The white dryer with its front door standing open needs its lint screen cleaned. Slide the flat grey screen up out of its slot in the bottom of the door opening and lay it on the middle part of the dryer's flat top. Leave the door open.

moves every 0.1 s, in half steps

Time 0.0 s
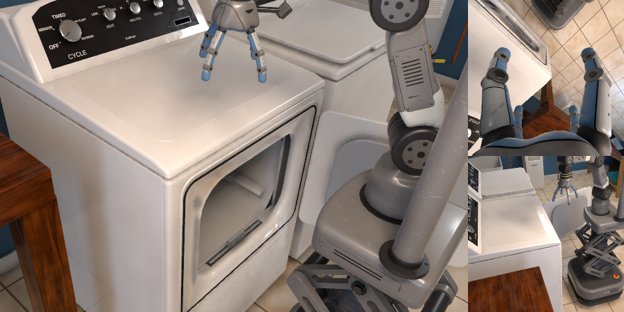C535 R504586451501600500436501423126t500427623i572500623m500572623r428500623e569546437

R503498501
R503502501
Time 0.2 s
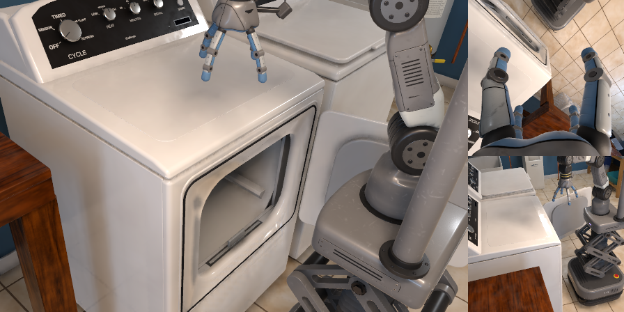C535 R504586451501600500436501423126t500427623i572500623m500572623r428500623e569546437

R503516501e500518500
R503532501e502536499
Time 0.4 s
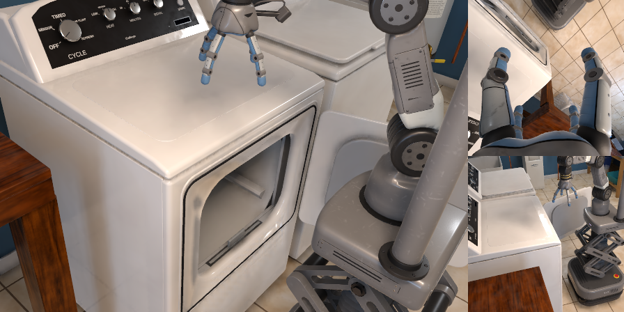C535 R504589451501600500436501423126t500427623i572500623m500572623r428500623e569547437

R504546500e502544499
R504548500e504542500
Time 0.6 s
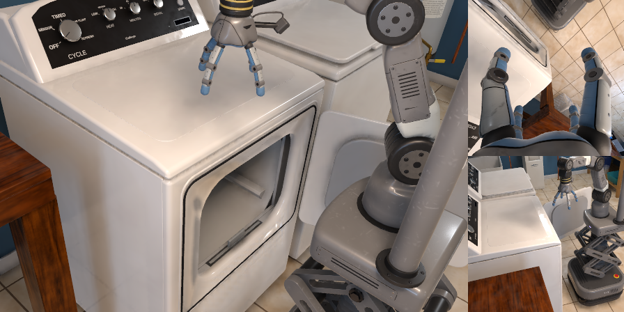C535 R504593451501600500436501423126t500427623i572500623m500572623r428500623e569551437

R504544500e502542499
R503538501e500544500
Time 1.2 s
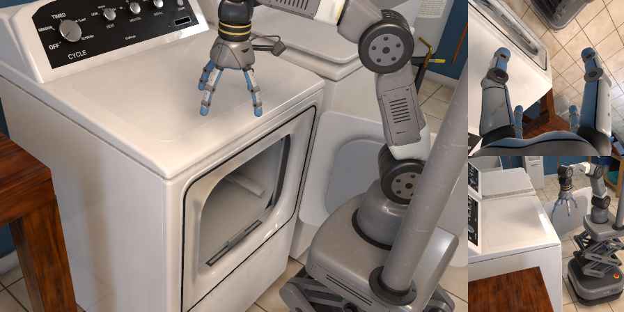C535 R504604451501600500436501423126t500427623i572500623m500572623r428500623e568564437

hold
hold
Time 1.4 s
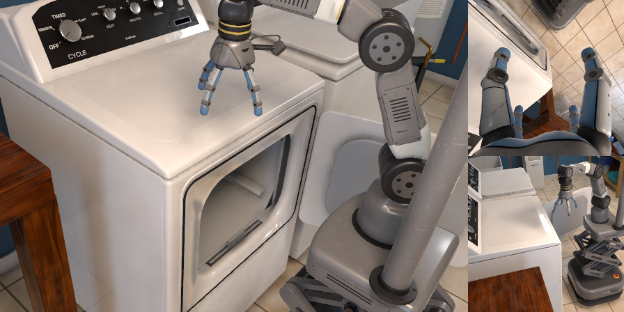C535 R504604451501600500436501423126t500427623i572500623m500572623r428500623e568563437

hold
R514520511496510502500t500507500i492500500m500492500r508500500
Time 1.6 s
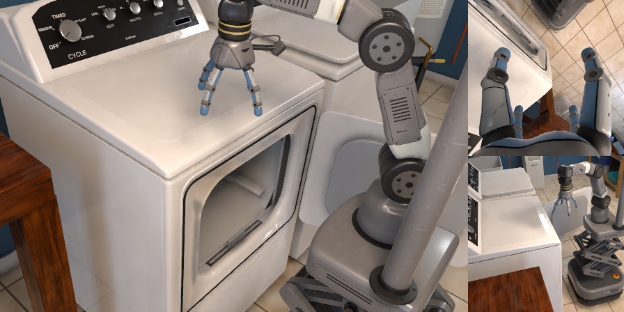C535 R504604451501600500436501423126t500428623i572500623m500572623r428500623e569563437

R530544523492520502500t500512500i488500500m500488500r512500500
R541560533488526504500t500511500i489500500m500489500r511500500
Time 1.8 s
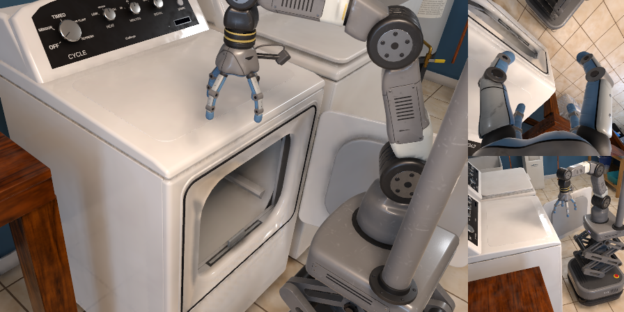C535 R508610454500600496429497429114t500436624i563500624m500563624r437500624e572562438

R547572534488532504500t500509499i490500499m500490499r510500499
R550578535488534504500t500506500i490500500m500490500r510500500
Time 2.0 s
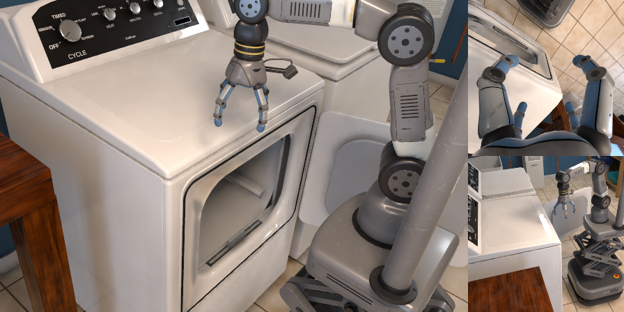C535 R513619458498600492421493439103t500441623i558500623m500558623r442500623e577560438

R550580535486534503500t500505500i489500500m500489500r511500500
R548580536486536503500t500505500i488500500m500488500r512500500
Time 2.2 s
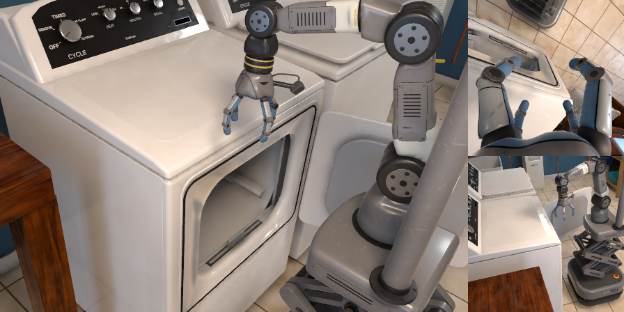C535 R516625460496599488416490447096t500444623i553500623m500553623r447500623e581560439

R547578534488536504500t500506500i489500500m500489500r511500500
R546578533488536504500t500508500i489500500m500489500r511500500
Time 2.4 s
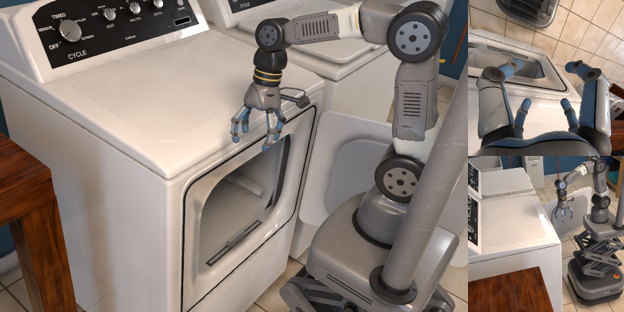C535 R522636465491598483408486463084t500448623i545500623m500545623r455500623e583559439

R545578531488536504500t500509500i488500500m500488500r512500500
R544578529490536503500t500509500i488500500m500488500r512500500
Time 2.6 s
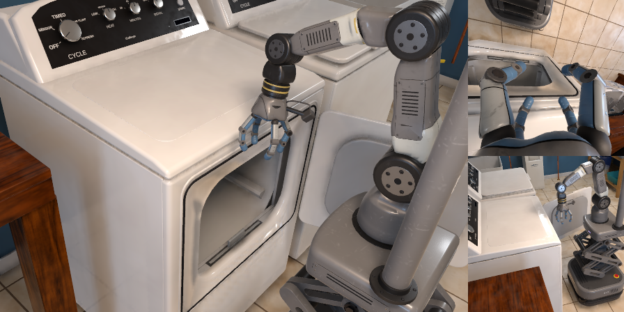C535 R527645468488597480404483476072t500453623i539500624m500539624r461500624e583559441

R543578527490536503500t500508500i488500500m500488500r512500500
R540580526493536504500t500511500i494500500m500494500r506500500
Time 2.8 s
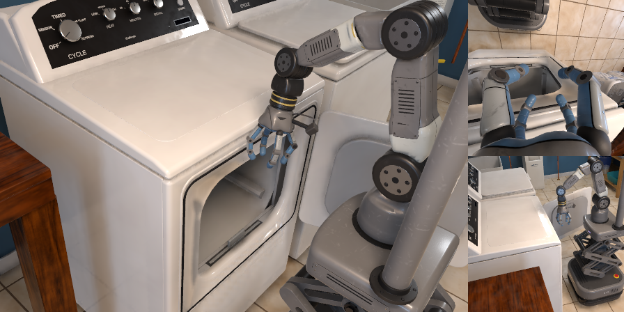C535 R531654471484596478402481490060t500458623i532500624m500532624r468500624e582560443

R540580526493536504500t500512500i495500500m500495500r505500500
R540580525492536502500t500512500
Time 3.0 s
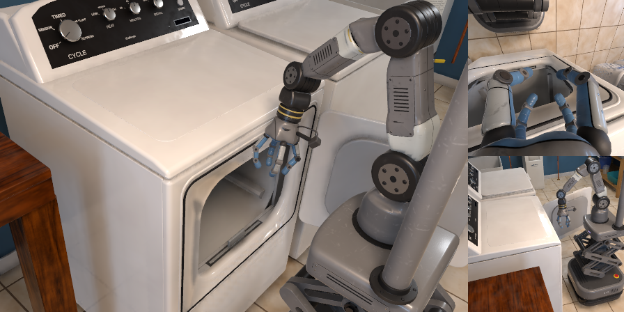C535 R534660473480596478402480501053t500464623i530500623m500530624r470500624e581561447

R537578524491538500500t500505499i489500497m500489497r511500497
R532574524493538499500t500504500i499500500m500499500r501500500
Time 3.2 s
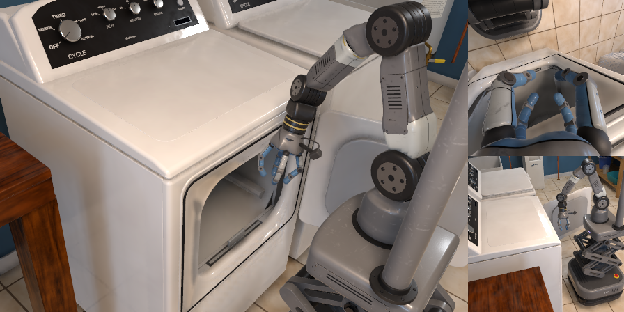C535 R539671476476594477404480519042t500470623i525500622m500525622r475500622e579563453

R528572524495536498500
R523570524495536498500
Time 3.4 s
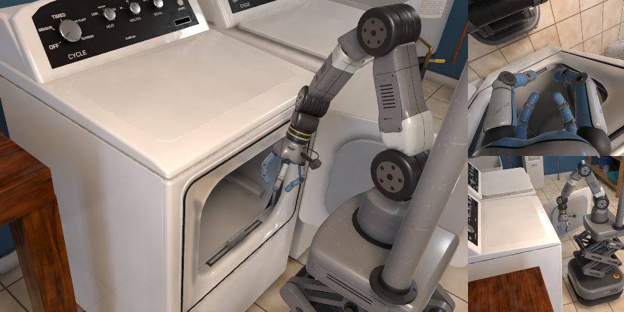C535 R542679478474594479407481532042t500472623i527500623m500527623r473500623e577566459

R522570525493538499500
R519570524493538499500
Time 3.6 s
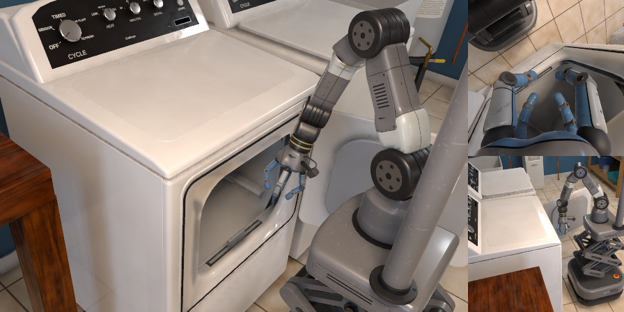C535 R544687481471594480413483545043t500472623i528500623m500528623r472500623e575570466

R514570527494538501500
R507570528494536501500
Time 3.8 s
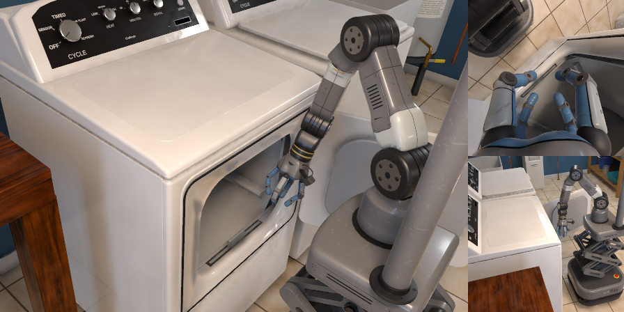C535 R545695484468593481420484558043t500472623i528500623m500528623r472500623e574575472

R502572530494536501500
R490572534496538500500
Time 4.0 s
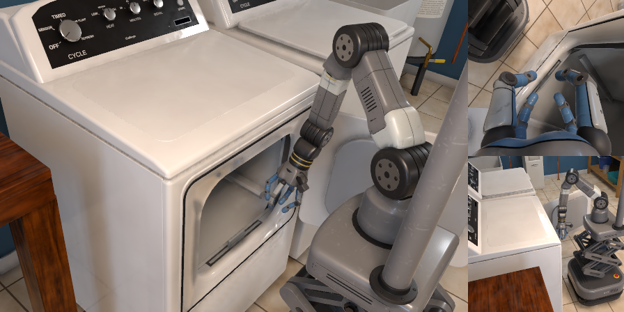C535 R544703487466592483428486568043t500472623i528500623m500528623r472500623e572582479

R482572536496538500500
R476572537496538502500
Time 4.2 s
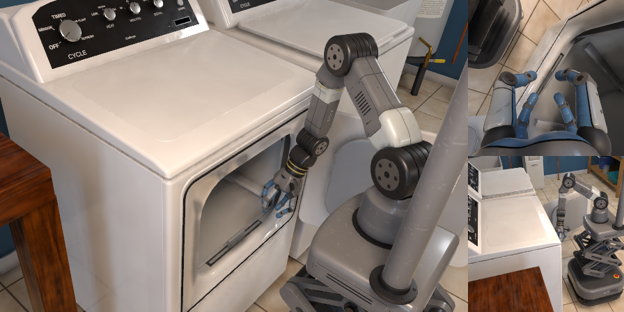C535 R542711491464592486439487578043t500472623i528500623m500528623r472500623e570589484

R474574538496538502500
R471574535499538503500
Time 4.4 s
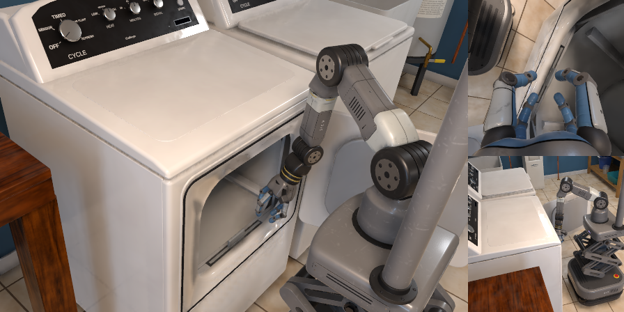C535 R539720495462592490450489586043t500472623i528500623m500528623r472500623e567597488

R468576534500538504500
R467574532502538504500
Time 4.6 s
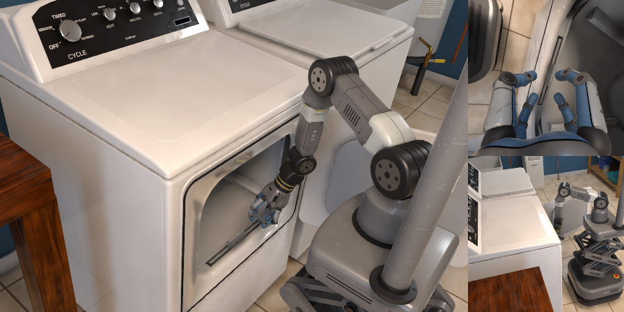C535 R537726498460592494460488591043t500472623i528500623m500528623r472500623e565606490

R469572532502538504500
R472566528505536504500
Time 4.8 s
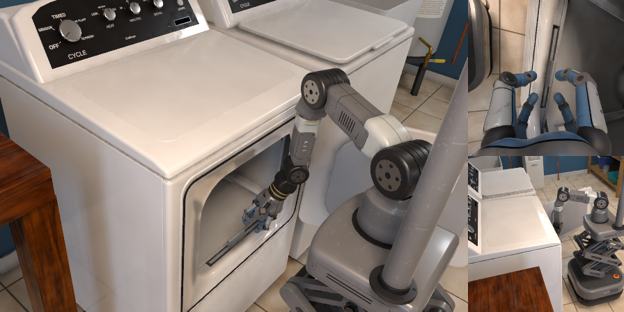C535 R533736502459591502476488596043t500472623i528500623m500528623r472500623e562614491

R474562524505536504500
R477554521505532504500
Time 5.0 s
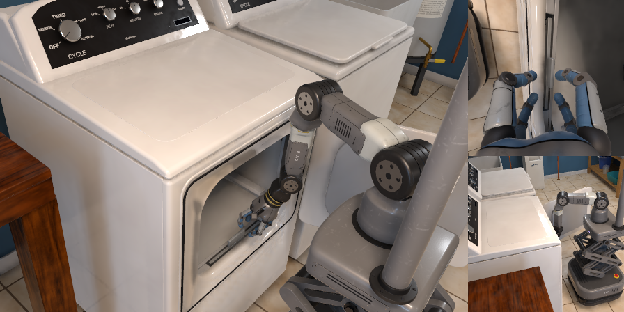C535 R530743505459591508489486598043t500472623i528500623m500528623r472500623e560622491

R481542516505524504500
R491522509504514503500
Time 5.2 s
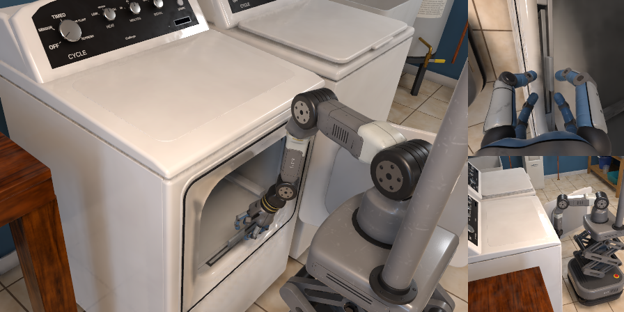C535 R529748506459590513497485599043t500472623i528500623m500528623r472500623e558627490

R497504504
hold
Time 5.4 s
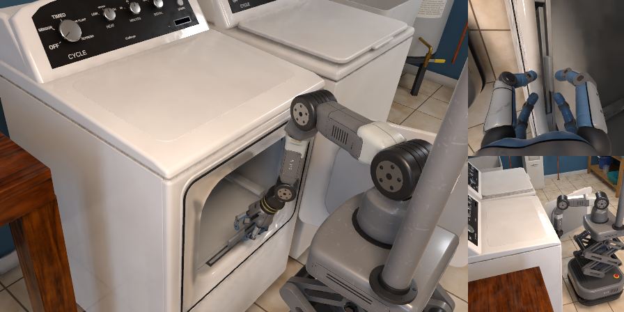C535 R529748506459590514498484599043t500472623i528500623m500528623r472500623e558628490

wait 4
R500496500
hold
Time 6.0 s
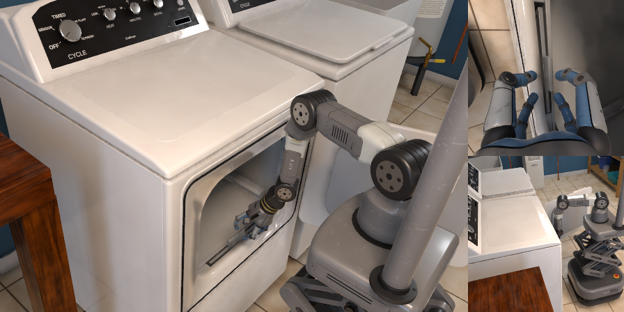C535 R528748507459590514498484599043t500472623i528500623m500528623r472500623e558628490

hold
hold
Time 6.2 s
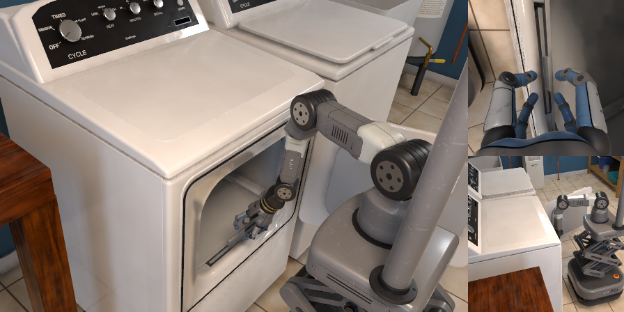C535 R528747507459590514498484599043t500472623i528500623m500528623r472500623e558628490

R485512510
R471526522
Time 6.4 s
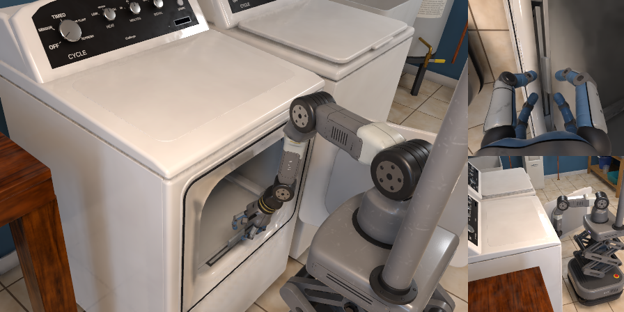C535 R526750508459590514498484599043t500472623i528500623m500528623r472500623e557629489

R474536520
R484540513t500501499i498500499m500498499r502500499
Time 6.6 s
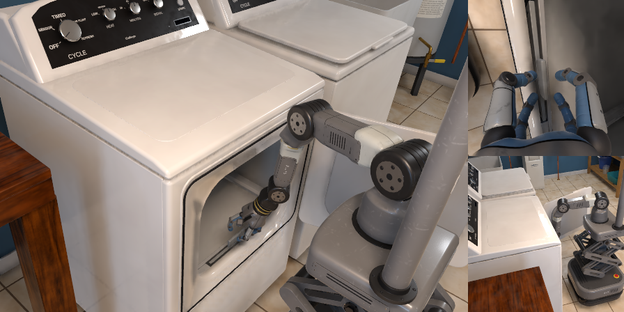C535 R524754510459590513498484599043t500472623i528500623m500528623r472500623e556634489

R492538506t500505499i492500498m500492498r508500498
R497532504t500505500i495500500m500495500r505500500
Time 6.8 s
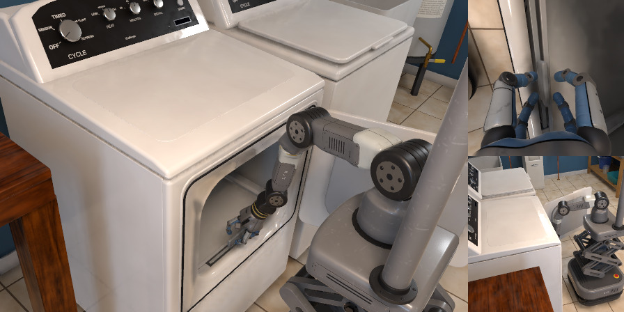C535 R523758511459590513498484599037t500475623i525500622m500525622r475500622e557639488

R499518503t500504499i495500498m500495498r505500498
R501508502t500503501i498500501m500498501r502500501
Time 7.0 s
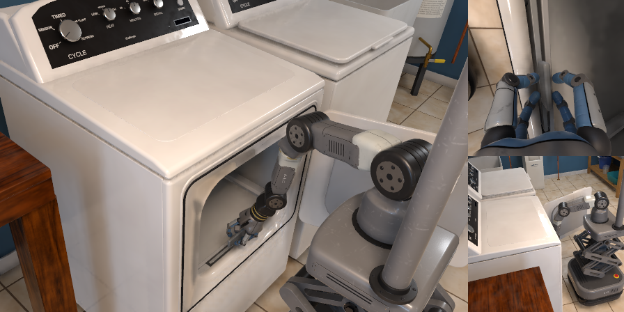C535 R523760511459590514498484599032t500477622i522500622m500522622r478500622e557642487

R500502500t500502499i497500499m500497499r503500499
R502502499t500506498i491500497m500491497r509500497
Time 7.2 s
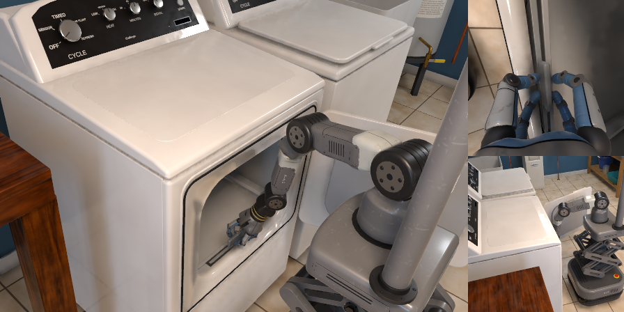C535 R523760511459590514498484599029t500479623i521500622m500521622r479500622e557643487

Rt500502500i498500500m500498500r502500500
Rt500506498i492500497m500492497r508500497
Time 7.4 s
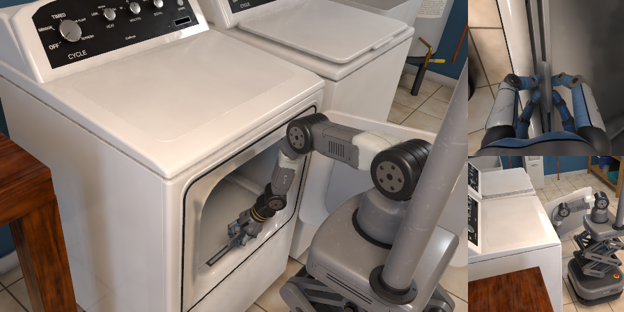C535 R523761511459590514498484599023t500481622i518500621m500518621r482500621e557643487

R500498500t500498501i502500501m500502501r498500501
Rt500502499i495500498m500495498r505500498
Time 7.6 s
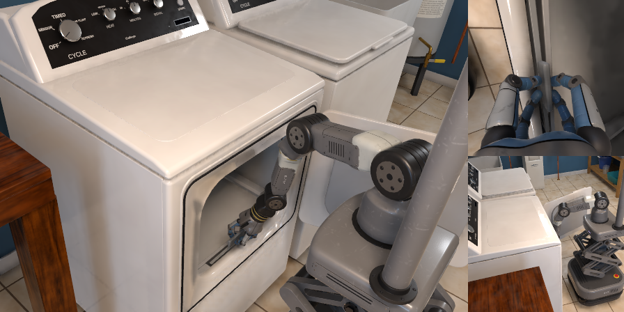C535 R523761511459590514498484599022t500482622i517500621m500517621r483500621e557643487

Rt500507497i489500495m500489495r512500495
Rt500511495i484500492m500484492r516500492
